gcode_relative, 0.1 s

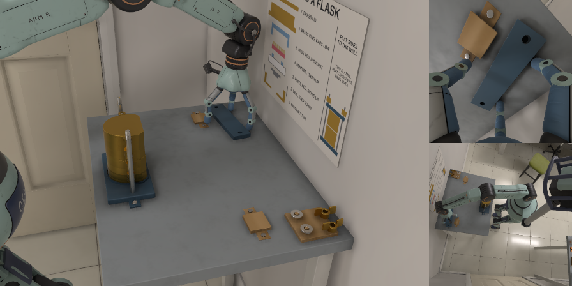R 590 243 19, -9 -1 -100, 99 14 -9, 115, tips 0 -64 147, 57 33 146, -58 33 146. Base. Camera 245 -788 605, 24 82 -53, 96 -27 3

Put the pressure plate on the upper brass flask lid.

G91 G1 X0.0 Y0.0 Z0.0 A0.0 B0.0 C0.0 S113.8
M100 (index) -1.2 -0.3 -0.2
M100 (middle) 2.3 -0.8 0.2
